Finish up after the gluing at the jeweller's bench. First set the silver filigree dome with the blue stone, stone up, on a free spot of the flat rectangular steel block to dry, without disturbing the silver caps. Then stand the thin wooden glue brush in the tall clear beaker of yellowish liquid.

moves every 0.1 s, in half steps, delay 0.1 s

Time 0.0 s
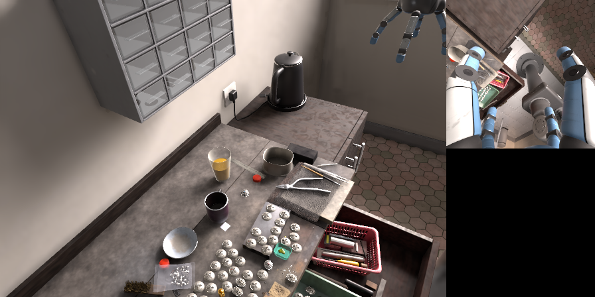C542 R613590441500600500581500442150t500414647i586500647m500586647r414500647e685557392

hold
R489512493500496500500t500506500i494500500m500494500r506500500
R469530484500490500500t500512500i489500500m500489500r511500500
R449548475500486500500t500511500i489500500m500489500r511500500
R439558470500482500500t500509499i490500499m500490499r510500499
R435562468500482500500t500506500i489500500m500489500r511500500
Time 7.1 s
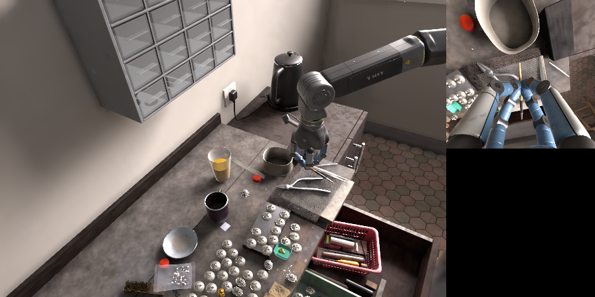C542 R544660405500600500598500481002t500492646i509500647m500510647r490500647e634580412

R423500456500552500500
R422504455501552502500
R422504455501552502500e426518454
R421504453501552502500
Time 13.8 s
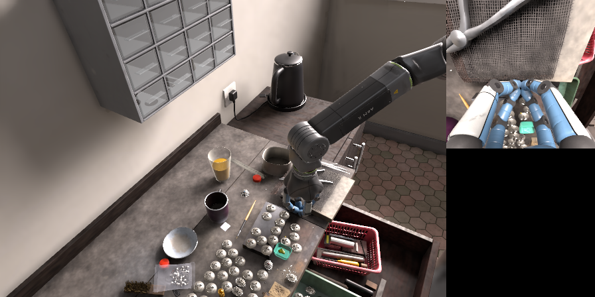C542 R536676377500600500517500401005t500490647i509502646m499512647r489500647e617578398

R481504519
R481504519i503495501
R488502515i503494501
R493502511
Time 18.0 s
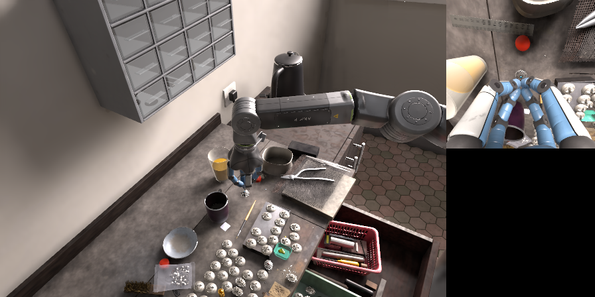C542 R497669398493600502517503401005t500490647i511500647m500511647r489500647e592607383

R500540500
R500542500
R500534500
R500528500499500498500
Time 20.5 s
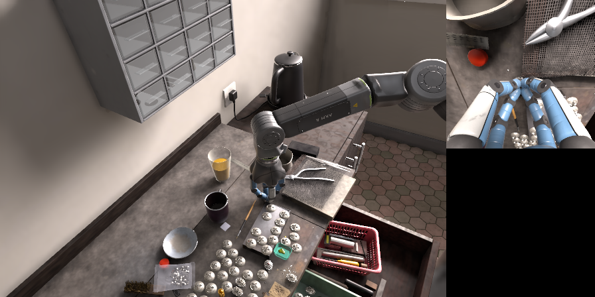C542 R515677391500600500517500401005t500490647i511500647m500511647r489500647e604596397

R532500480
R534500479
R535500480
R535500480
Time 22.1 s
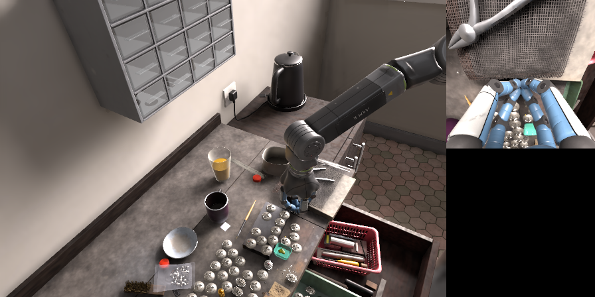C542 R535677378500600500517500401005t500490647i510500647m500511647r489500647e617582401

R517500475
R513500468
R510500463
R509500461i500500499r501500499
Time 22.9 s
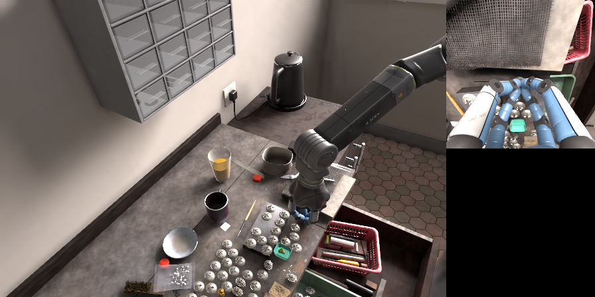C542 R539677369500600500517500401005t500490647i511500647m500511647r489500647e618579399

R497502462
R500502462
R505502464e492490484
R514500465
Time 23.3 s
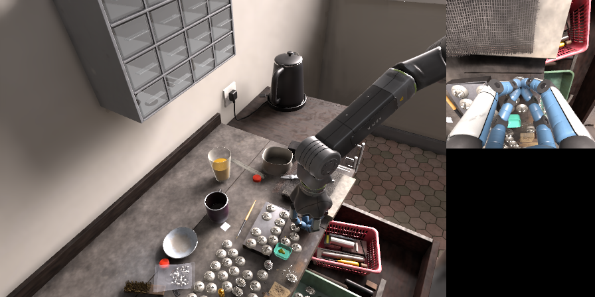C542 R539677363500600500517500401005t500490647i511500647m500511647r490500647e616579397

R519500469
R520500476r501500499
R522500479t500501499
R523500483
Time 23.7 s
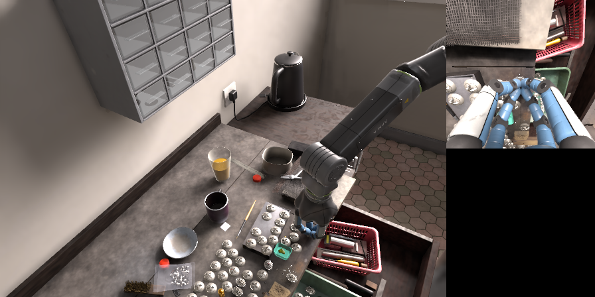C542 R541677358500600500517500401005t500490647i511500647m500511647r489500647e616577395

R521500484
R519500486
R514500489
hold
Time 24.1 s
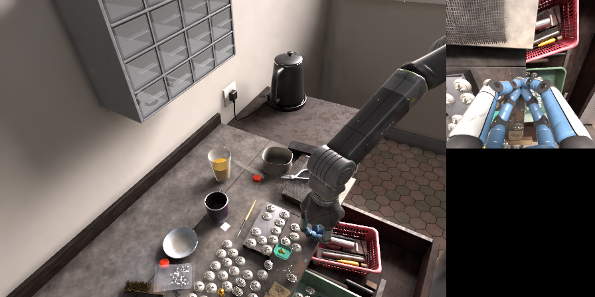C542 R544677356500600500517500401005t500490646i511500647m500511647r490500647e617575395

hold
hold
hold
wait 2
R503494498506500510500t500497500i502500499m500502500r497500500
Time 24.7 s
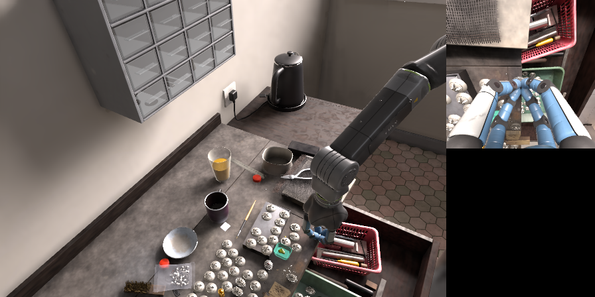C542 R545677355500600500517500401005t500490646i511500647m500511647r490500647e617575395

R506488494514500519500
R503488486520500528500t500492500i508500500m500508500r492500500
R498496478522500531500t500488500i513500500m500512500r488500500
R494504471522500531500t500484500i516500500m500516500r484500500
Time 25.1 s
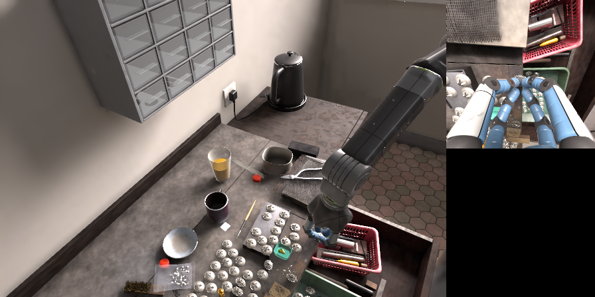C542 R545676354491599507516508402015t500484646i515500646m500515646r485500646e620571392

R491508470522500531500t500483500i518500500m500518500r482500500
R493514474521500529500
R494518480520500528500
R499524487518500524500
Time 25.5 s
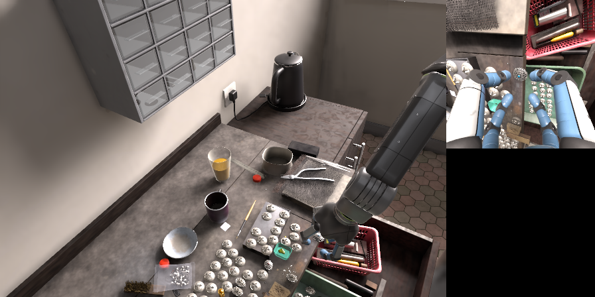C542 R544677350475595518514522403052t500465646i534500646m500533646r466500646e620565384

R499524491514500522500e488488455
R501520494510500515500e491492468
hold
hold
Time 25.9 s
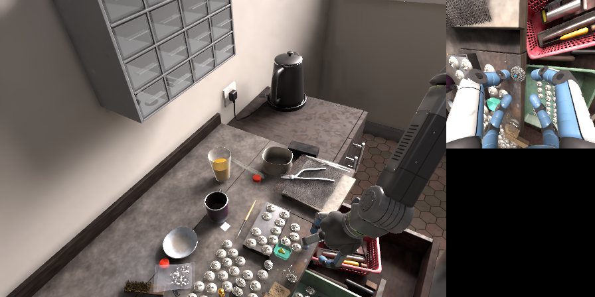C542 R543680349465590525511530405055t500465646i535500646m500535646r465500646e618563377

hold
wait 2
R500502504t500501500i499500500m500499500r501500500
R498504508t500503499i495500499m500495499r505500499
R497504511t500502500i498500500m500498500r502500500
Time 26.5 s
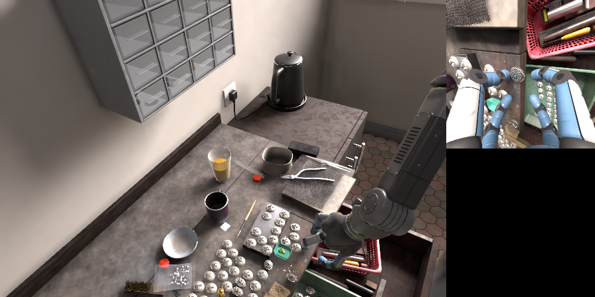C542 R543681349464590525511531406054t500465646i535500646m500535646r465500646e618562376

R496504512t500504500i496500500m500496500r504500500
Ri497500501m500496501r504500501
R500500507t500504500i496500500
Rt500504500i496500500m500495500r504500500
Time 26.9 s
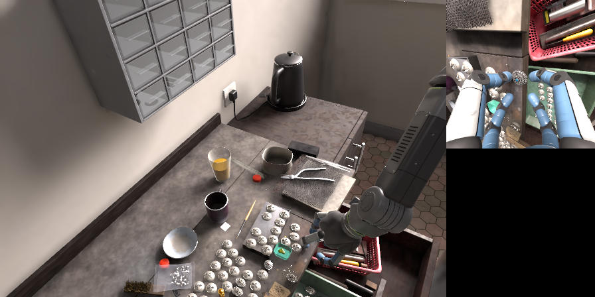C542 R543681351464590525511531405045t500469646i531500647m500530647r469500647e618563376

R501500506t500504500i495500500m500495500r506500500
R500498507t500504500i495500500
R500498507t500502500i497500499m500496499r505500499
R500496504t500503499i495500498m500494498r507500498
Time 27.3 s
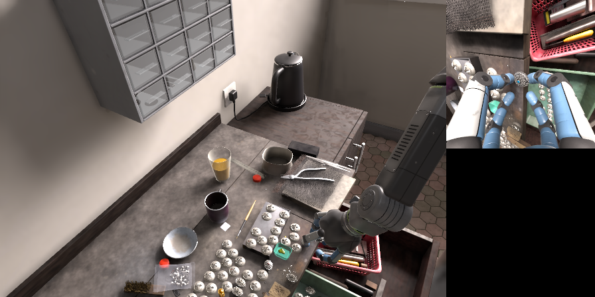C542 R543681352464590525511531406035t500474646i525500646m500525647r473500647e619562377

R499492503t500503499
R501488502
R501488502i498500500m500498499
R503490501r501500499
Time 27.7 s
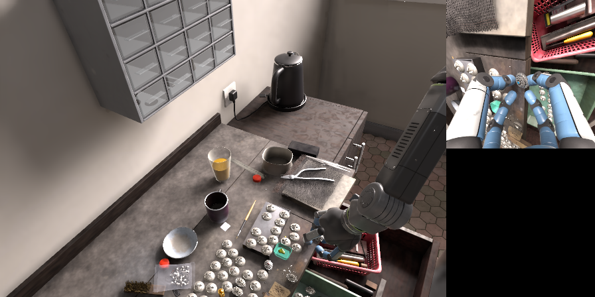C542 R543680352464590525511531406027t500477645i522500645m500521645r478500645e619562377

hold
Rt500501500i499500500m500498500r501500500
R500500500m500499500
Rt500499502i502500502m500503502r498500502
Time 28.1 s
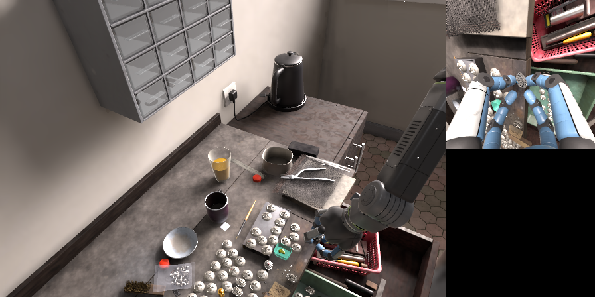C542 R543679352464590525511531406025t500478645i521500645m500519645r479500645e620561377

Rt500499500i499500500m500500501r500499500
Rt500502499i497500499m500498499r503500499
R500498500t500502501i499500501m500500501r501500501
R498494501t500501500i499500500m500499500r501500500
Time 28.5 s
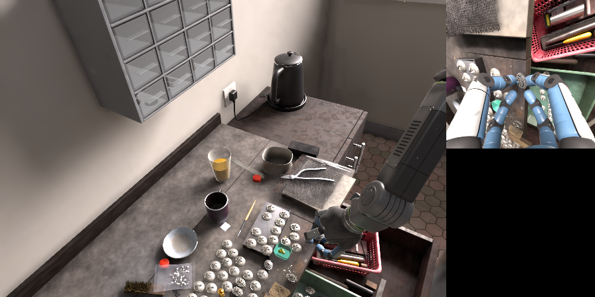C542 R543679352464590525511531406025t500478645i520500645m500519645r480500645e620561377

R497492502t500501499i498500499m500498499r502500499
R495492503t500503499i495500499m500495499r504500499
R494494506i496500499
R494496506
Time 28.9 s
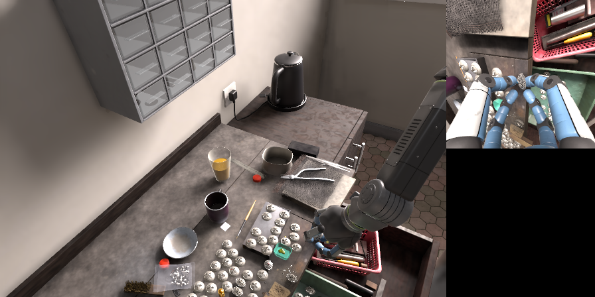C542 R543678353464590525511531406020t500480645i518500645m501517645r482500645e621561377

R494498506i498499499
R496498505t500502499m499499499r501500499
hold
Rm500499500r501500500
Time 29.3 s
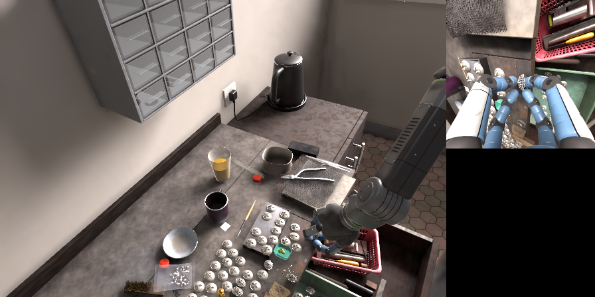C542 R542677353464590525511531406017t500481645i516500645m500515645r484500645e621561377

R498498501t500501500
hold
hold
Rr501500500
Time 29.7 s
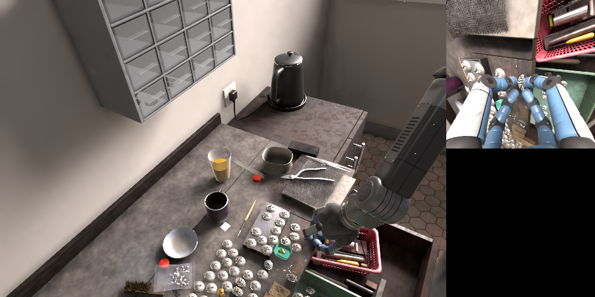C542 R542677354464590525511531406016t500482646i516500645m500514645r485500645e621561378

Rt500502500i498499500
R498496501m500499500
R497490502t500502499
R495480503t500503499i497499500m500498500r501500500
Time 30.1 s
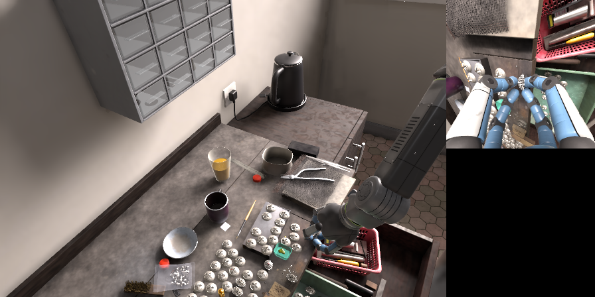C542 R542677354464590525511531406015t500482646i516501645m500514645r485500645e621561378

R496470505i497499499
R496468505
R497476502r501500500
hold
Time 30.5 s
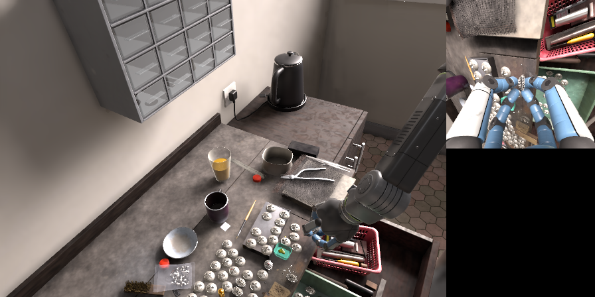C542 R541673354464590525511531406014t500483646i515501645m500513645r486500645e623560378

hold
hold
hold
R489478505
R474460512498498501500e515492502
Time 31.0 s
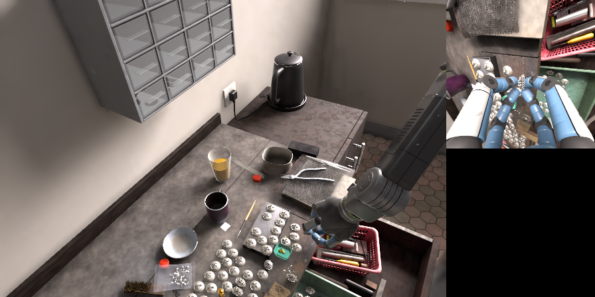C542 R541672354464590525511531406014t500483646i515501645m500513645r487500645e624559378

R446456522489492505500e512502523
R418466530478484507500e502522548
R397480536470480509500
R387488538467478511500
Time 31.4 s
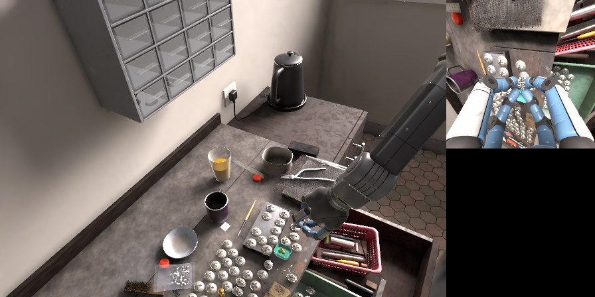C542 R533666357462591518514525404014t500483646i515501645m500512645r487500645e625559380

R382492538467476511500t500503499i498497500
R382496538468476513500
R391504538470478512500
R407514532474482512500
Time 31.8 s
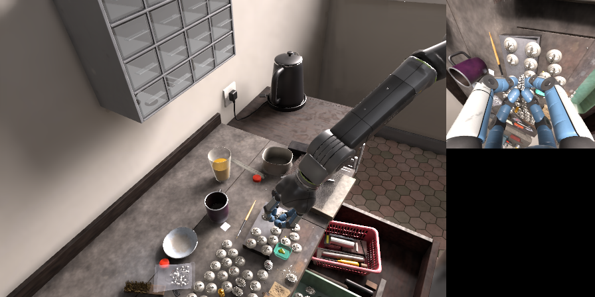C542 R515665362456590498525510404014t500483646i515501646m500513645r487500645e621571394

R435526524
R463536516
R483534506497498502500
R495528503
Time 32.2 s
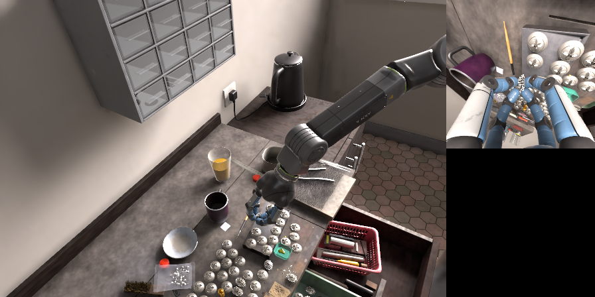C542 R505668365453587487531502405014t500483646i515501646m500513645r487500645e616584402

R498518501
hold
hold
hold
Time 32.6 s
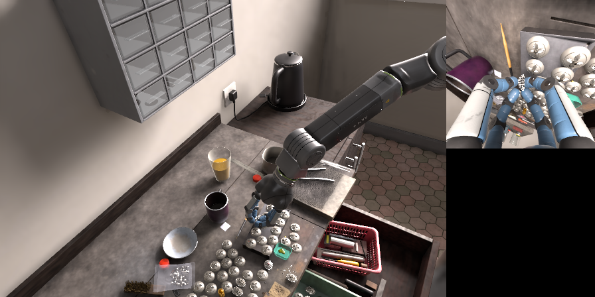C542 R504671366453587486531502405014t500483646i515501646m500513645r487500645e615586403

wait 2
R502500499i498498499
Rt500501500i499499500
Rt500499500i501500500m500501500r499500500
Rt500499500i502500500m500502500r498500500
Rt500498500i502500500m500503500r497500500
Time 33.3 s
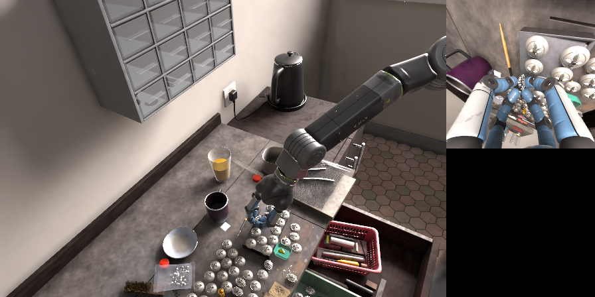C542 R504672365453587486531502405015t500482647i516501646m500513645r486500645e615586402

Rt500498500i502500500
Rm500502500
Ri502499500m500504501r498500501
R501500497i502499500m500504501r497500501
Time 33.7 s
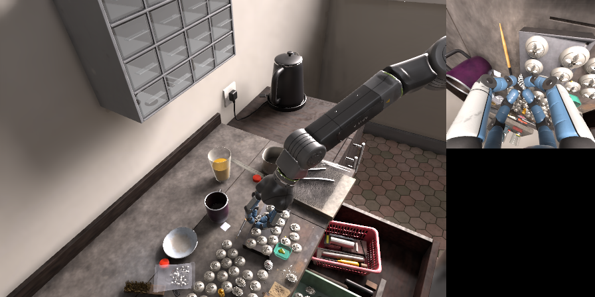C542 R504672365453587486531502405020t500480647i518501646m500516645r484500645e615586402

R503500493500502500500i502499500m500504501r497500501
R505500490500506500500r497500501
R509500487497508495500
R510500486494510490500
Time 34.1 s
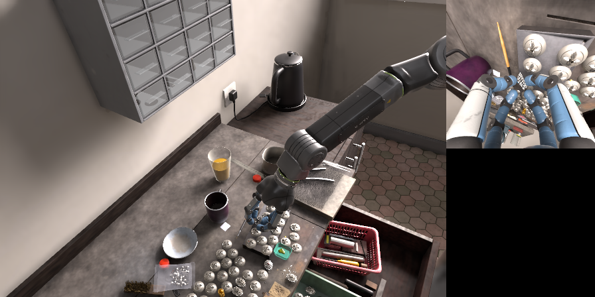C542 R505672365453587487530502405024t500480647i520500646m500520646r481500646e615585402

R511500488490510485500
R511500488488510484500
R509500492490508488500
R504500495494506490500
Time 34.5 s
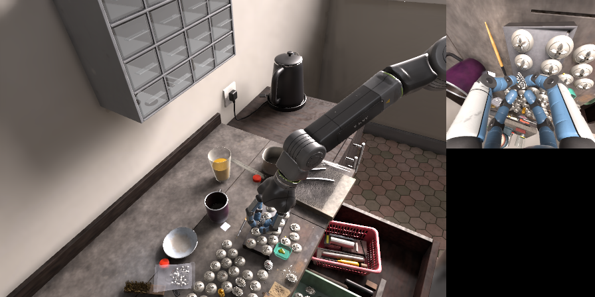C542 R507672363458590485525495403024t500480647i520500646m500520646r480500646e614586401

R502500499
hold
hold
hold
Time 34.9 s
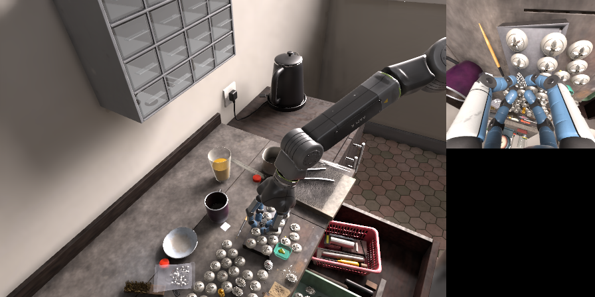C542 R507672362461591484523493403024t500479647i520500646m500520646r480500646e614587401

R501500497499500498500t500498500i502500500m500503500r497500500
R501498497498500497500t500497500i503500500e498498497
R500496496495500496500t500496500i504500500m500504500r496500500
R500496496
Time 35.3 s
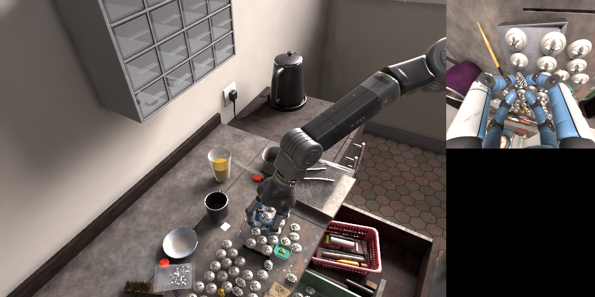C542 R507671362462591484522492403029t500477647i522500646m500522646r478500646e613587401

R499494494497500495500t500497500i504500500m500504500r496500500
R499494494497500495500
R499492494496500493500t500496500i504500500m500504500r496500500
R499492494t500497500
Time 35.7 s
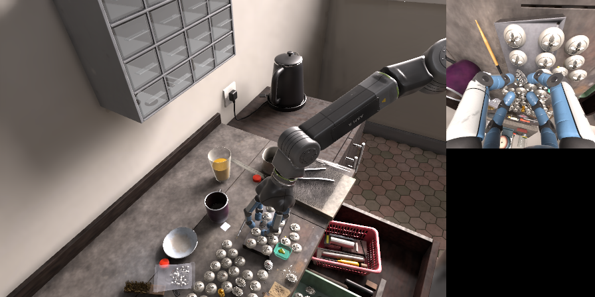C542 R507671361464592482522489403036t500474647i526500646m500526646r474500646e613587401

R499492494497500495500t500496500i504500500m500504500r495500500
R499492494497500495500
hold
hold
